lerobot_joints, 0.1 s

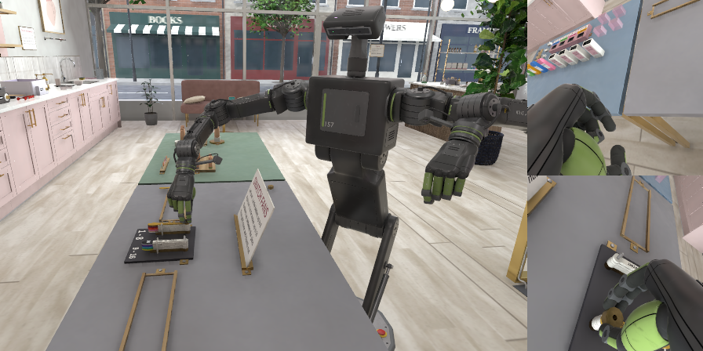R joints 58 64 -76 90 83 -39 -12, 515 -316 63, -1 -1 -100, 83 56 -1, 16, tips 15 31 124, 23 60 125, 6 64 125, -10 43 56, -22 42 51. L joints 78 89 -69 119 81 -63 22, 429 371 266, 1 0 -100, -98 19 -1, 8, tips 17 -30 107, 18 -64 108, 7 -43 74, -10 -40 66, -22 -39 60. Torso joints 461. Base. Camera 1218 489 561, -77 -55 -32, -59 81 2
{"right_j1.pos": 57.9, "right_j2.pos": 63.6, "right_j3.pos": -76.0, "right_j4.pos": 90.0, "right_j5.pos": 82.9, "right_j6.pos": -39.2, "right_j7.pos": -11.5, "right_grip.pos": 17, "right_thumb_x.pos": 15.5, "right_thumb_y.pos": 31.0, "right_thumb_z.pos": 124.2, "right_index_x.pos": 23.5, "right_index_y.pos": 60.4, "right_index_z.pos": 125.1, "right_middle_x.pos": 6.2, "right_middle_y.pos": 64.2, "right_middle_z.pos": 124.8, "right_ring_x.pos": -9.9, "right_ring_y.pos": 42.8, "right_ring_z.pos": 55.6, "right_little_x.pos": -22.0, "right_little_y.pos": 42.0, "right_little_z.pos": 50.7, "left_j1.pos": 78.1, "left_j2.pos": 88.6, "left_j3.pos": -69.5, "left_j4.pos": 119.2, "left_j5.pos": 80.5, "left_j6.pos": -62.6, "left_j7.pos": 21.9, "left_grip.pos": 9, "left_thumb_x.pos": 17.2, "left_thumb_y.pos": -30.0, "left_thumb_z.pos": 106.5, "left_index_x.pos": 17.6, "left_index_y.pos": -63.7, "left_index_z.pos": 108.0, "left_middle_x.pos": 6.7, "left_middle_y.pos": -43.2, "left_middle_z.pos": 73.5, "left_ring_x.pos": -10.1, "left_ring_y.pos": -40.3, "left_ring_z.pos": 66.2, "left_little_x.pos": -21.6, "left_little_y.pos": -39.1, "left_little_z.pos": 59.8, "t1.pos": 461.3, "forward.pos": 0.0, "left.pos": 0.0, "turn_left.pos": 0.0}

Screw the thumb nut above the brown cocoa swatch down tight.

{"right_j1.pos": 56.7, "right_j2.pos": 64.5, "right_j3.pos": -76.0, "right_j4.pos": 96.5, "right_j5.pos": 59.7, "right_j6.pos": -40.4, "right_j7.pos": 22.7, "right_grip.pos": 1, "right_thumb_x.pos": 15.6, "right_thumb_y.pos": 45.6, "right_thumb_z.pos": 119.9, "right_index_x.pos": 21.9, "right_index_y.pos": 52.6, "right_index_z.pos": 122.4, "right_middle_x.pos": 5.7, "right_middle_y.pos": 57.4, "right_middle_z.pos": 122.7, "right_ring_x.pos": -10.1, "right_ring_y.pos": 42.4, "right_ring_z.pos": 56.0, "right_little_x.pos": -21.5, "right_little_y.pos": 41.6, "right_little_z.pos": 51.3, "left_j1.pos": 78.1, "left_j2.pos": 88.7, "left_j3.pos": -69.5, "left_j4.pos": 119.3, "left_j5.pos": 80.5, "left_j6.pos": -62.6, "left_j7.pos": 21.9, "left_grip.pos": 9, "left_thumb_x.pos": 17.2, "left_thumb_y.pos": -30.1, "left_thumb_z.pos": 106.7, "left_index_x.pos": 17.5, "left_index_y.pos": -63.6, "left_index_z.pos": 107.9, "left_middle_x.pos": 6.6, "left_middle_y.pos": -43.6, "left_middle_z.pos": 73.2, "left_ring_x.pos": -10.1, "left_ring_y.pos": -40.4, "left_ring_z.pos": 66.2, "left_little_x.pos": -21.0, "left_little_y.pos": -39.6, "left_little_z.pos": 59.3, "t1.pos": 461.3, "forward.pos": 0.0, "left.pos": -0.1, "turn_left.pos": 0.0}
